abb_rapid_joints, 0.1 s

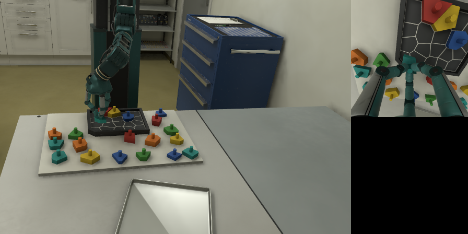R joints 20 0 83 -39 -88 -81, 322 -159 98, 0 1 -100, 43 90 1, 7, tips 0 -11 151, 11 6 151, -10 6 152. Torso joints 825. Base. Camera 1450 -353 691, -81 37 -46, 37 92 10
MoveAbsJ [19.7,-0.1,82.8,-39.2,-88.4,-80.8], vmax, fine, tool0;
g_MoveTo 7.0;
Set_thumb [0.0,-11.1,151.3];
Set_index [11.0,6.4,151.3];
Set_middle [-10.0,5.8,151.6];
Set_torso [824.7];
Set_base [0.0,0.0,0.0];

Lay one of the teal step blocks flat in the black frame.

MoveAbsJ [21.5,2.0,77.0,-39.6,-85.6,-77.6], vmax, fine, tool0;
g_MoveTo 0.0;
Set_thumb [0.0,1.6,144.4];
Set_index [-5.9,-3.6,140.4];
Set_middle [6.7,-4.1,140.7];
